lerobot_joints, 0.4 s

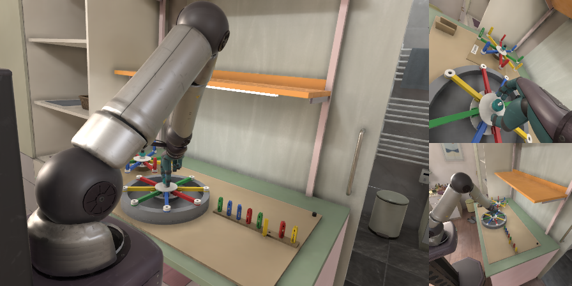R joints 10 44 34 106 29 1 -66, 549 220 95, 6 5 -100, 70 71 8, 40, tips 15 19 124, 24 74 125, 6 74 125, -10 40 66, -21 39 60. Torso joints 726. Base. Camera -179 -339 483, 86 45 -26, 48 -87 8
{"j1.pos": 10.4, "j2.pos": 43.8, "j3.pos": 34.1, "j4.pos": 105.6, "j5.pos": 29.0, "j6.pos": 0.7, "j7.pos": -66.1, "grip.pos": 42, "thumb_x.pos": 14.8, "thumb_y.pos": 19.3, "thumb_z.pos": 124.1, "index_x.pos": 24.0, "index_y.pos": 74.4, "index_z.pos": 125.2, "middle_x.pos": 6.5, "middle_y.pos": 74.0, "middle_z.pos": 125.4, "ring_x.pos": -9.6, "ring_y.pos": 39.9, "ring_z.pos": 65.9, "little_x.pos": -21.1, "little_y.pos": 38.7, "little_z.pos": 59.7, "t1.pos": 726.3, "forward.pos": 0.0, "left.pos": 0.0, "turn_left.pos": 0.0}

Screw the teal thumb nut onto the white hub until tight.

{"j1.pos": 10.3, "j2.pos": 43.9, "j3.pos": 34.2, "j4.pos": 105.6, "j5.pos": 29.0, "j6.pos": 0.5, "j7.pos": -66.0, "grip.pos": 28, "thumb_x.pos": 14.9, "thumb_y.pos": 25.5, "thumb_z.pos": 124.1, "index_x.pos": 24.0, "index_y.pos": 66.5, "index_z.pos": 125.2, "middle_x.pos": 6.5, "middle_y.pos": 65.7, "middle_z.pos": 125.4, "ring_x.pos": -9.6, "ring_y.pos": 39.9, "ring_z.pos": 65.6, "little_x.pos": -20.9, "little_y.pos": 38.7, "little_z.pos": 59.7, "t1.pos": 726.3, "forward.pos": 0.0, "left.pos": 0.0, "turn_left.pos": 0.0}
